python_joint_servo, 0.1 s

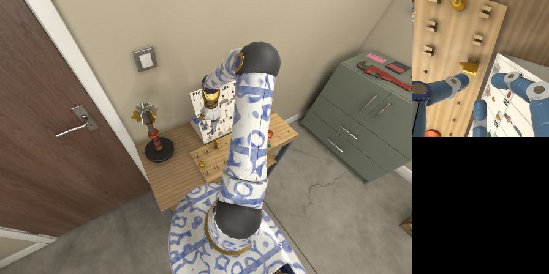R joints 40 43 24 101 -23 46 10, 481 -171 166, -8 3 -100, 97 -23 -8, 32, tips 0 -24 146, 21 12 147, -21 12 146. Torso joints 592. Base. Head -29 54. Camera 4 116 867, 51 -28 -81, -48 -88 0
arm.servo_j([0.700, 0.744, 0.424, 1.768, -0.403, 0.804, 0.169])
arm.gripper.move(0.032)
arm.move_thumb(0.000, -0.024, 0.146)
arm.move_index(0.021, 0.012, 0.147)
arm.move_middle(-0.021, 0.012, 0.146)
torso.move(0.592)
base.move(0.000, 0.000, 0.000)
head.move(-0.499, 0.948)

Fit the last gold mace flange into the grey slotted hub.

arm.servo_j([0.743, 0.831, 0.397, 1.761, -0.498, 0.755, 0.004])
arm.move_thumb(0.000, -0.024, 0.147)
head.move(-0.498, 0.946)
